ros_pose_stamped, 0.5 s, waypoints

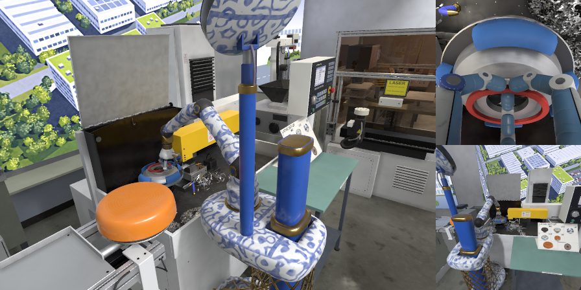R 641 -58 230, 14 1 -99, 41 91 7, 8, tips 0 -12 131, 8 5 131, -13 6 131. Base. Camera -497 816 947, 60 -71 -38, -77 -63 -4
pose: {position: {x: 0.6407, y: -0.0579, z: 0.2302}, orientation: {x: 0.213, y: 0.974, z: 0.021, w: 0.067}}
gripper: {position: 0.0080}
thumb: {thumb_x: 0.0000, thumb_y: -0.0118, thumb_z: 0.1309}
index: {index_x: 0.0084, index_y: 0.0049, index_z: 0.1308}
middle: {middle_x: -0.0130, middle_y: 0.0064, middle_z: 0.1312}
base: {forward: 0.0000, left: 0.0000, turn_left: 0.000}

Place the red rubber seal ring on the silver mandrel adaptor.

pose: {position: {x: 0.6407, y: -0.0577, z: 0.2247}, orientation: {x: 0.213, y: 0.974, z: 0.021, w: 0.068}}
gripper: {position: 0.0000}
thumb: {thumb_x: -0.0010, thumb_y: -0.0076, thumb_z: 0.1286}
index: {index_x: 0.0023, index_y: 0.0086, index_z: 0.1285}
middle: {middle_x: 0.0010, middle_y: -0.0036, middle_z: 0.1192}
